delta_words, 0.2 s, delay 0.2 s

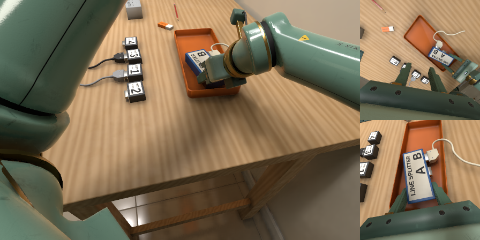R 85 312 413, -23 75 62, 93 -1 36, 60. L -3 106 559, 1 100 0, 59 0 -81, 45. Camera 342, 0 76 65, 100 0 0

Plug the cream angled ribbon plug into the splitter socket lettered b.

R down 8 near 1 tipaway 0 close 10 L right 0
